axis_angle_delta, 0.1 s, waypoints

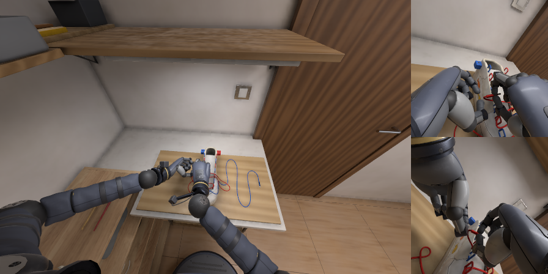R 497 58 987, 64 -10 -77, 77 21 61, 0, tips 18 38 106, 19 54 108, 7 45 63, -10 43 56, -22 42 51. L 491 88 977, 4 -85 -53, -100 -7 3, 5, tips 17 -33 106, 18 -61 108, 7 -44 74, -10 -40 66, -22 -39 59. Base. Camera 131 8 1560, 71 6 -70, 8 -100 0

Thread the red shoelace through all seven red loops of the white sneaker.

right position: 0.0 0.3 0.0; rotation: 0.67 0.24 0.70 0.1; thumb: 0.0 0.4 -0.2; index: 0.1 -0.5 -0.3; middle: 0.0 0.0 0.0; ring: 0.0 0.0 0.0; little: 0.0 0.0 0.0
left position: 0.0 0.0 0.0; gripper: 0.5; thumb: -0.1 0.0 0.0; index: 0.0 0.0 0.0; middle: 0.0 0.0 0.0; ring: 0.0 -0.1 -0.1; little: 0.0 0.0 0.0
base: 0.0 0.0 -0.1
